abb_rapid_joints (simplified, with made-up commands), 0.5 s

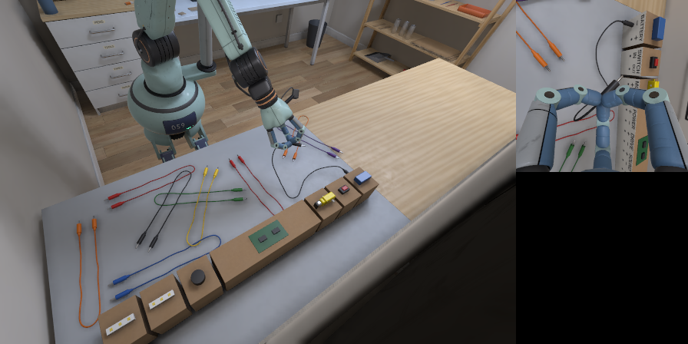R joints -15 15 112 49 15 -8, 521 202 140, 46 36 -81, 85 -44 28, 1, tips 0 -9 132, 7 4 129, -7 6 132. Torso joints 207. Base. Camera 885 -189 636, -50 38 -78, 54 84 6
MoveAbsJ [-14.9,15.4,111.8,48.9,15.0,-8.1], v10, fine, tool0;
g_MoveTo 1.4;
Set_thumb [0.0,-9.4,131.9];
Set_index [6.7,3.7,128.8];
Set_middle [-7.0,5.8,132.4];
Set_torso [206.5];
Set_base [0.0,0.0,0.0];

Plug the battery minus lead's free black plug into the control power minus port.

MoveAbsJ [-9.7,21.7,111.4,60.9,-1.1,-0.3], v300, fine, tool0;
g_MoveTo 0.0;
Set_thumb [0.0,-3.6,128.2];
Set_index [2.7,1.6,126.9];
Set_middle [2.0,-1.2,125.4];
Set_base [-0.1,-0.1,0.0];
